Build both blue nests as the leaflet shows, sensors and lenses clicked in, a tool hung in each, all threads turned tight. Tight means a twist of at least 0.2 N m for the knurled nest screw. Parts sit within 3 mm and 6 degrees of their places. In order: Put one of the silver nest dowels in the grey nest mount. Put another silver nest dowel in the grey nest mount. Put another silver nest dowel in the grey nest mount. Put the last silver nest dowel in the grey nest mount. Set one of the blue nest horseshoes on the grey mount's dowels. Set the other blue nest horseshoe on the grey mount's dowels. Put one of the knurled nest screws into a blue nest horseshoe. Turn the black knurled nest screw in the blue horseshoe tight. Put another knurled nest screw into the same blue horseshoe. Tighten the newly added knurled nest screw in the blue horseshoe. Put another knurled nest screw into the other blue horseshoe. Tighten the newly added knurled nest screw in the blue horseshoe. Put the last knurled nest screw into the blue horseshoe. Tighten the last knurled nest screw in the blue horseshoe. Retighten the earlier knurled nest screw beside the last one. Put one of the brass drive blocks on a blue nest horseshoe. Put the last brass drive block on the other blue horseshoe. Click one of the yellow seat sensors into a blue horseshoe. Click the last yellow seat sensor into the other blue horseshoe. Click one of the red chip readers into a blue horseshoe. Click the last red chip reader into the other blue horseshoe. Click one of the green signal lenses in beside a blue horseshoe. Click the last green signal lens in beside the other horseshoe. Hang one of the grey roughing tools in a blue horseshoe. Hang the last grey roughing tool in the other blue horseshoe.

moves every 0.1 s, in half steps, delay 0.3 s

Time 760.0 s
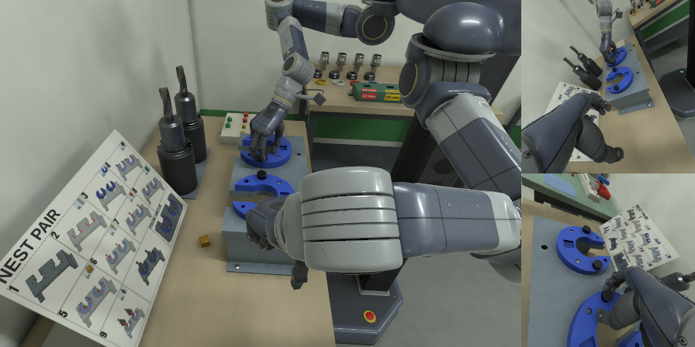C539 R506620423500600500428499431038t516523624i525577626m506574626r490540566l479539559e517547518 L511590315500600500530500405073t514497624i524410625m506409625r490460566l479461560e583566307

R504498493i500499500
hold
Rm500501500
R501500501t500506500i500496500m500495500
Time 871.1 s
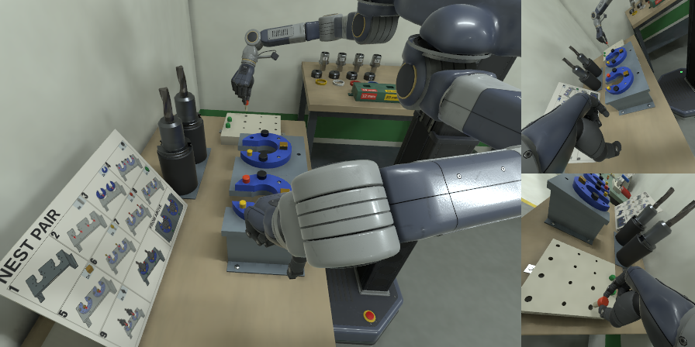C539 R488628532500600500461500408007t515531624i517560625m507544566r490540559l479540554e571563557 L511590317500600500529500404034t515487624i515420625m506456574r490460566l479461559e589542306

R508444416t502515495m500501498r500501499l500501499e497470503
R510462406e484478499
R511478399e480482498
R512490398e476486496
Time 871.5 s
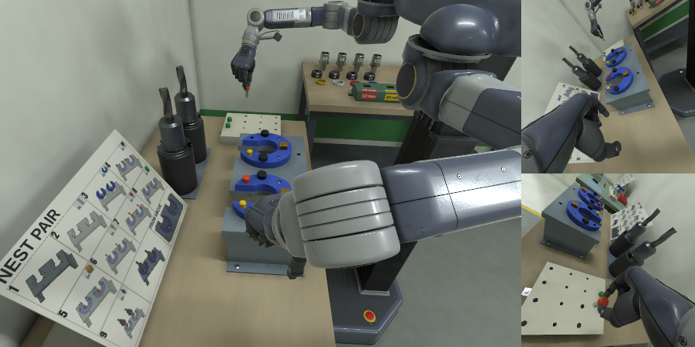C539 R490612522500600501461501408007t515531624i517560625m507544564r490541557l478541552e572556559 L511590317500600500529500404034t515487624i515420625m506456574r490460566l479461559e589542306

R512496398e467486494
R509498398e459484491
R511498397e449488484
R512498398e443486481
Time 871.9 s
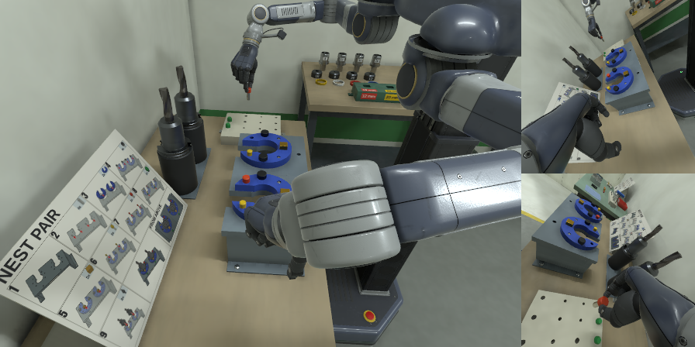C539 R492606497500600501461501408007t516531624i517560625m507545562r490542556l478542551e566550558 L511590316500600500529500404034t515487624i515420625m506456574r490460566l479461559e589542306

R511498399e437480476
R512500398e432478467
R511500399e429476462
R510500406e430478455
